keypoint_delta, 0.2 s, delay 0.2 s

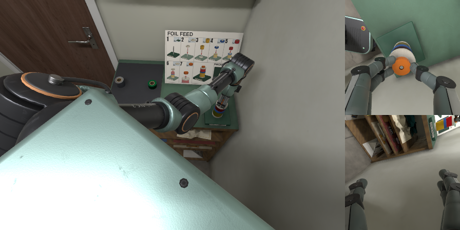R 215 794 -93, 21 52 83, 38 -82 43, 126, tips 0 -75 146, 12 74 147, -12 74 147. L 250 674 448, 0 100 0, 51 0 86, 25, tips 0 21 145, 12 -19 147, -12 -22 147. Base. Head 39 61. Camera 822, 0 88 48, 100 0 0

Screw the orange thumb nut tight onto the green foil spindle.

R500500500501500500500500500t500500500 L500500499472500517531500483t500506500i500493500m500496500 B500500500
